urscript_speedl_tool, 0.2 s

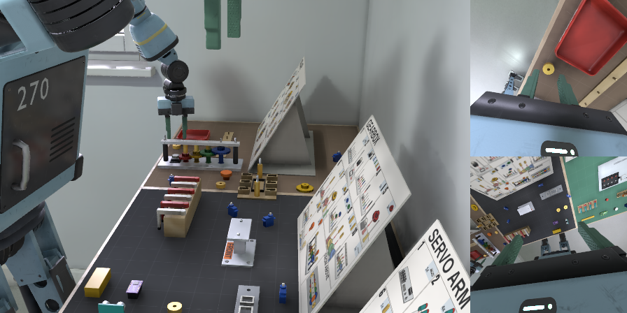R -16 121 857, 0 100 0, -24 0 -97, 110. L -183 551 1676, 0 100 1, 99 0 17, 37. Base. Camera 600, 0 35 94, 100 0 0

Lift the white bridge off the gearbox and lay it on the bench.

speedl(in_tool([0.000, 0.000, 0.000, 0.00, 0.00, 0.00]), a=5) # right
rq_move(0) # right
speedl(in_tool([-0.113, 0.042, -0.167, 0.03, -0.01, 0.73]), a=5) # left
rq_move(175) # left
set_base([0.000, 0.000, 0.00])
